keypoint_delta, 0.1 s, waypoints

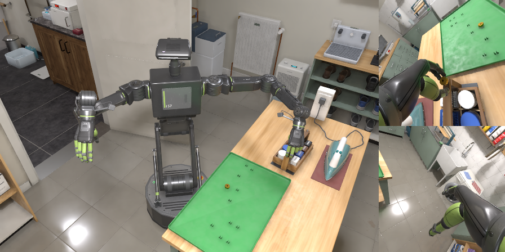R -409 905 922, 0 100 0, -4 0 -100, 96, tips 15 -12 123, 21 106 124, 4 106 125, -13 107 122, -28 104 102. L 532 1125 1133, -1 100 0, 31 1 95, 30, tips 15 -25 124, 24 -71 125, 6 -70 125, -10 -41 61, -21 -40 55. Base. Camera 1256, 0 64 77, 100 0 0

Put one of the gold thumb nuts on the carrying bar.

R499501499501499500501499500t500500500 L499500500475500496524500502t500500500i500501500m500501500r500500501l500500502 B500500500
